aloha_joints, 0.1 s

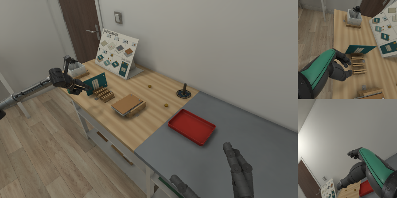R joints 20 31 63 122 97 -63 44, 401 -453 349, 62 78 11, 68 -60 42, 96, tips 15 -12 123, 21 106 124, 4 106 125, -13 107 122, -28 104 102. L joints 88 39 -59 93 40 -95 146, 691 207 132, 67 -35 -65, -10 -91 39, 13, tips 15 -33 124, 24 -61 125, 6 -61 125, -10 -41 66, -22 -39 59. Torso joints 168. Base. Camera 219 -438 638, 68 37 -63, 48 -88 -1
[1.529, 0.689, -1.033, 1.619, 0.696, -1.655, 2.547, 0.14, 0.015, -0.033, 0.124, 0.024, -0.061, 0.125, 0.006, -0.061, 0.125, -0.010, -0.041, 0.066, -0.022, -0.039, 0.059, 0.342, 0.544, 1.106, 2.126, 1.691, -1.097, 0.770, 1.00, 0.015, -0.012, 0.123, 0.021, 0.106, 0.124, 0.004, 0.106, 0.125, -0.013, 0.107, 0.122, -0.028, 0.104, 0.102, 0.168, 0.000, 0.000, 0.000]

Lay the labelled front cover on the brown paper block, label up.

[1.519, 0.770, -1.069, 1.662, 0.588, -1.584, 2.467, 0.13, 0.015, -0.033, 0.124, 0.024, -0.061, 0.125, 0.006, -0.061, 0.125, -0.010, -0.041, 0.066, -0.022, -0.039, 0.059, 0.342, 0.544, 1.106, 2.126, 1.691, -1.097, 0.770, 1.00, 0.015, -0.012, 0.123, 0.021, 0.106, 0.124, 0.004, 0.106, 0.125, -0.013, 0.107, 0.122, -0.028, 0.104, 0.102, 0.168, 0.000, 0.000, 0.000]
